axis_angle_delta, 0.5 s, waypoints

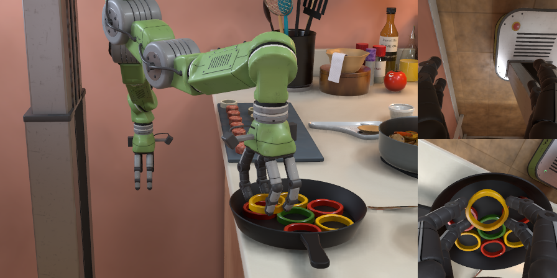R 359 -604 980, 0 1 -100, -44 90 1, 52, tips 19 -34 146, 18 34 146, -18 34 147, -18 -34 147. L 86 283 679, 0 0 -100, 0 -100 0, 126, tips 18 74 147, 18 -74 147, -18 -74 147, -18 74 147. Base. Camera 211 -1710 1455, 4 95 -31, 100 -4 0

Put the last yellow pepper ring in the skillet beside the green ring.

right position: 0.0 -0.1 -0.4; rotation: -0.98 -0.09 0.17 0.6; gripper: 3.7; thumb: 0.0 0.4 -0.1; index: 0.0 -0.6 -0.1; middle: 0.0 -0.6 -0.1; ring: 0.0 0.7 -0.1
left position: 0.0 0.0 0.0
base: 0.0 0.0 0.0
